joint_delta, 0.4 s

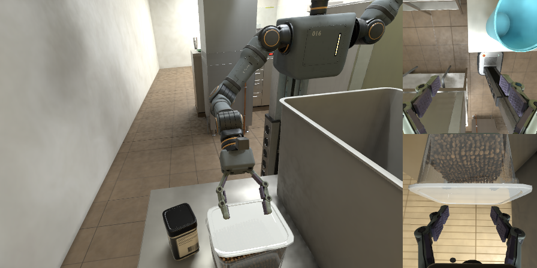R joints 13 44 85 -134 44 -4, 656 -468 171, 82 -1 -58, 1 100 0, 80. L joints 4 145 110 144 -77 12, 402 337 444, 0 0 -100, 0 -100 0, 106. Torso joints 852. Camera 971 -574 540, -89 5 -46, 10 99 -7

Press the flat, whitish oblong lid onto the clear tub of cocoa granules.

R498491489500489491499
